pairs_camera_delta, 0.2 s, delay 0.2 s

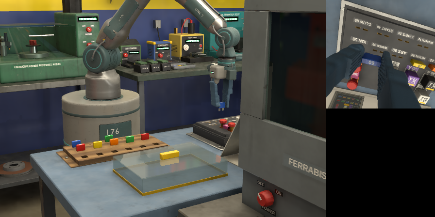R 230 -17 1673, -1 97 24, 88 -10 47, 28. Base. Camera 499, 0 -97 -24

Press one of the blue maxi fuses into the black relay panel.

position x=+58 y=+29 z=+27 rotation rx=+0.2 ry=+0.1 rz=-0.6 grip=-28 | base forward=+0 left=+0 turn_left=+0.0
